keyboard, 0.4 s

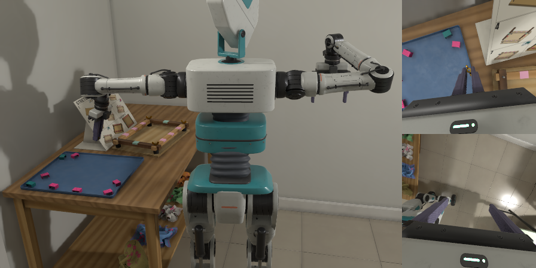R 558 546 1722, 0 100 0, 99 0 -10, 128. L -542 752 1848, -27 96 10, 36 0 93, 13. Base. Camera 1623, -1 38 93, 100 3 0

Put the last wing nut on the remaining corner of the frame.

L> d54 r11 w63 e1 x13
